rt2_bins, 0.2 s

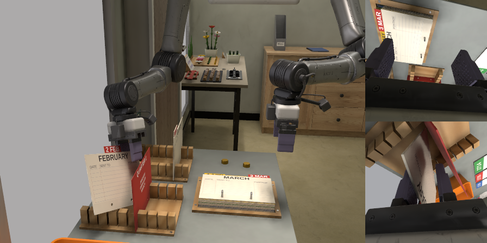R 471 -342 148, 28 18 -94, 36 89 27, 31. L 472 69 216, 0 0 -100, 100 -3 0, 94. Camera 1449 -102 593, -94 -9 -32, -10 100 0

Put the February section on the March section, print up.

0 128 128 128 128 128 128 184 128 128 128 128 128 128 0
